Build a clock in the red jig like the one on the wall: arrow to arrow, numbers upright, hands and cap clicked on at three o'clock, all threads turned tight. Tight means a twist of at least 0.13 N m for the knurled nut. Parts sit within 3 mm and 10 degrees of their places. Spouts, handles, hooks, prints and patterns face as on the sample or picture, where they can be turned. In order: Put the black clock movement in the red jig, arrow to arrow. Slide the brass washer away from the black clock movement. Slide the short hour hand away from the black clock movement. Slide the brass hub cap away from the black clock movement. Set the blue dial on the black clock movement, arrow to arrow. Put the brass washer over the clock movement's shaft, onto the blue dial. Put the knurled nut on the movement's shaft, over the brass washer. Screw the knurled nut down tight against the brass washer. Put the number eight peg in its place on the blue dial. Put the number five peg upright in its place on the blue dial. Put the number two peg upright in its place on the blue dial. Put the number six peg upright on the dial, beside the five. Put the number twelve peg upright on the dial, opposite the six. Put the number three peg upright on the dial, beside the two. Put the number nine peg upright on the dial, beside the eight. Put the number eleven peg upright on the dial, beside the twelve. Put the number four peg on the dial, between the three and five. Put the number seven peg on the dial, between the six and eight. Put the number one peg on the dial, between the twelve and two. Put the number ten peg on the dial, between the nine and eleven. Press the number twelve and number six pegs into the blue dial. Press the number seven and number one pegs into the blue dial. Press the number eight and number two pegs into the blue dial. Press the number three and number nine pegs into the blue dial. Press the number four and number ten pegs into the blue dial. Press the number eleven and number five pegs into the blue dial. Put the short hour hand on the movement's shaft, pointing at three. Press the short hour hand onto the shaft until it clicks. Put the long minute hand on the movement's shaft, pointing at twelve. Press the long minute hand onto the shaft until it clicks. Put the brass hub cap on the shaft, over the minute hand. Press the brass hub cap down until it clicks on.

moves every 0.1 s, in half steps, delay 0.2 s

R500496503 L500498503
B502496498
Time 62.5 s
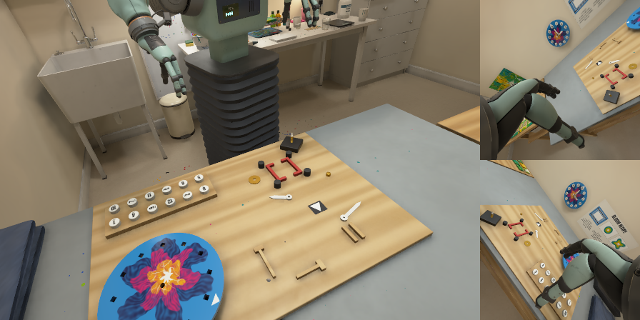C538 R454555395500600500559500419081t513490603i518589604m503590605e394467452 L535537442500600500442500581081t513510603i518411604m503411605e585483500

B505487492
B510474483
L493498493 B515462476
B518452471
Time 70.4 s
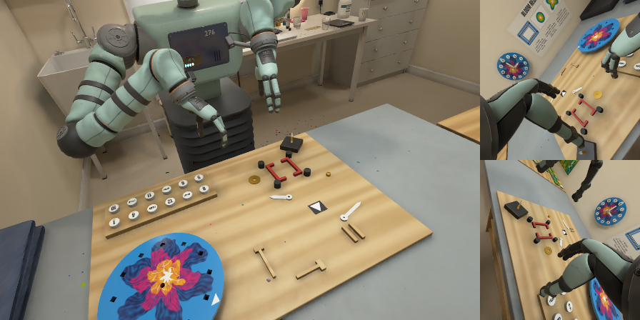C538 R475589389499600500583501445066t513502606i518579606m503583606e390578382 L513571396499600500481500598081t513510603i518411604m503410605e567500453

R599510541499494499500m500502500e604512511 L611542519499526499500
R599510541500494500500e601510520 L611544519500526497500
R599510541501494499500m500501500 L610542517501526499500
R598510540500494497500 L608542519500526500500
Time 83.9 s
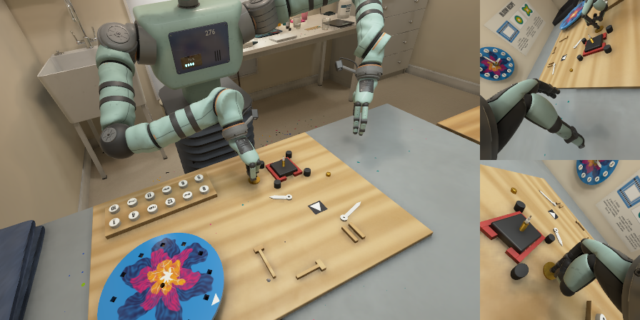C538 R496613373500600500541500409000t517537568i515539604m505537563e414582383 L572598406499600500528501596081t513510603i518411604m503411605e587521493

R465502481i499503501
R467502479
R468502481i498504501
R471502484i498505502
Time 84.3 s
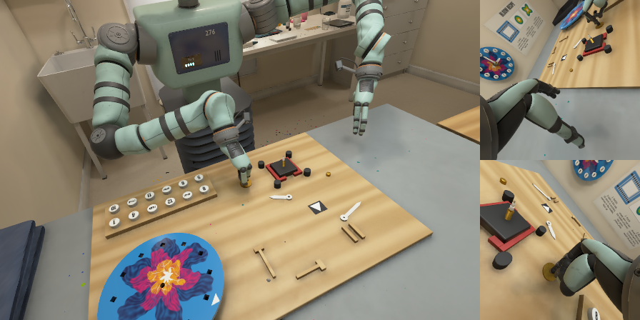C538 R490613368501600500540500408000t517537568i515537604m505537563e406582382 L572598406499600500528501596081t513510603i518411604m503411605e587522493

R476502487
R480502491e483492494
R486500494
R493498496i498506502
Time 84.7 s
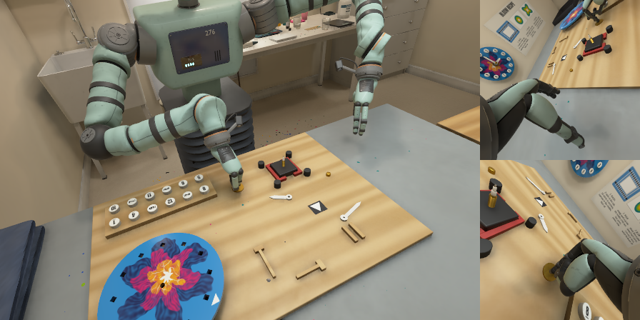C538 R485613366501600500540500408000t517537568i515538604m505537563e401580381 L572598406499600500528501596081t513510603i518411604m503411605e587522493

R497488500i498506502
R499474501
R499460501i499500500
R497454503i500497499
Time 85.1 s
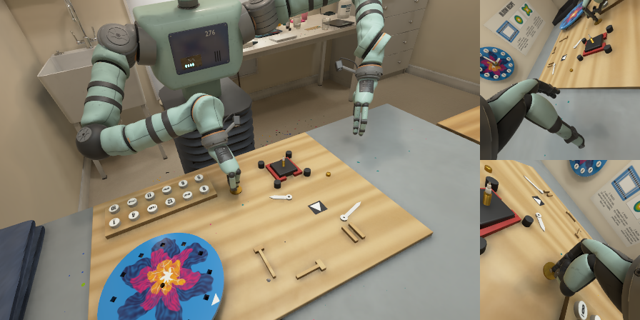C538 R485611365500600500540500408000t517537568i514544606m505537563e401579381 L572598406500600500528500596081t513510603i518411604m503411605e587522493

R497460503
R497470500i500498499
R497484500
hold
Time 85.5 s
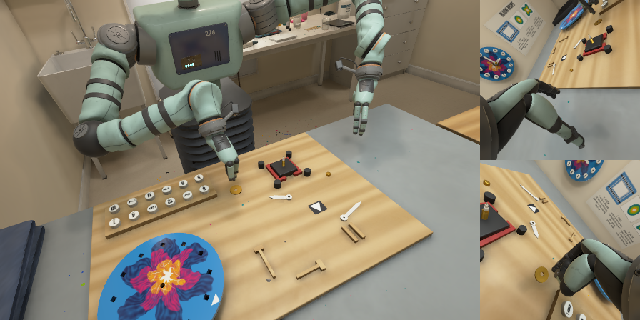C538 R485604365500600500540500408000t517537568i514541605m505537563e402576379 L572598406500600500528501596081t513510603i518411604m503411605e587522493

hold
R501478501
R510462499
R544470489
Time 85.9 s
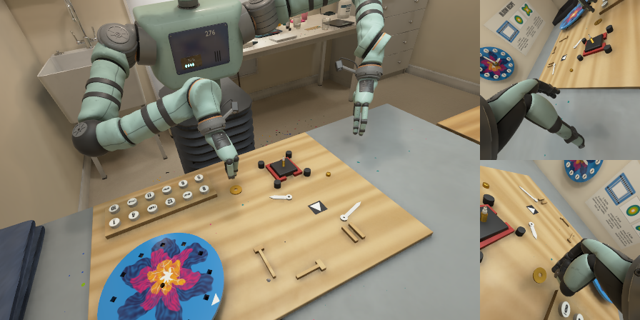C538 R485602365500600500540500408000t517537568i514541604m505537563e402575378 L572598406500600500528500596081t513510603i518411604m503411605e587522493

R581484475
R604494468
R610500468
R596516473
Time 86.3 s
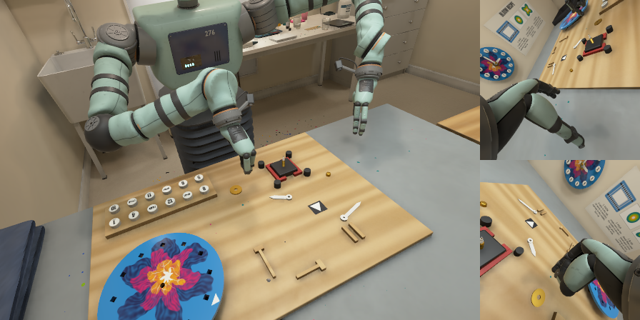C538 R497597361500600500540500408000t517537568i514541604m505537563e412572377 L572598406500600500528500596081t513510603i518411604m503411605e587522493

R574532479
R541538488
R513534496
R500520500
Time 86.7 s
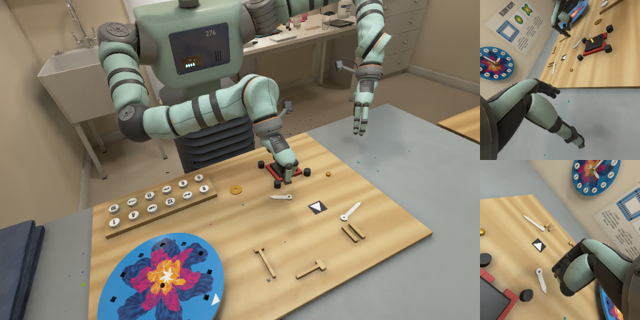C538 R517602355499600501540501408000t517537568i514541604m505537563e432569380 L572598406499600500528501596081t513510603i518411604m503411605e587522493

hold
hold
hold
hold
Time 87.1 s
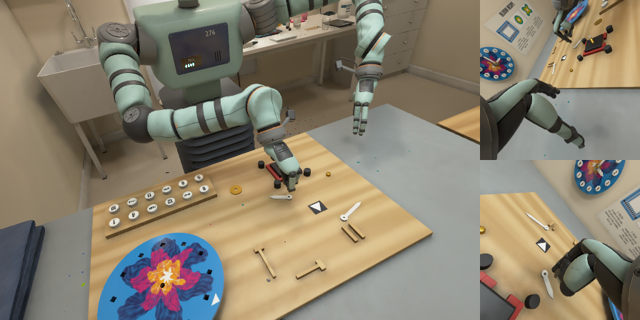C538 R518606355500600500540500408000t517537568i514541604m505537563e433571382 L572598406500600500528501596081t513510603i518411604m503411605e587522493

R496514501
R496530501
R497526503
R497518503
R499510501
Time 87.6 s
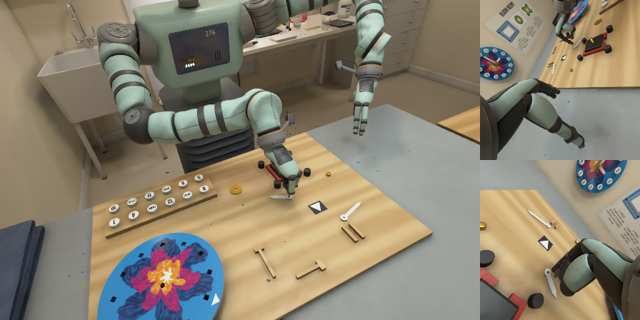C538 R518611355500600500540500408000t517537568i514541604m505537563e433573383 L572598406500600500528500596081t513510603i518411604m503411605e587522493

R496504498i499503501
R490504493
R482504484
R477504475i499503501
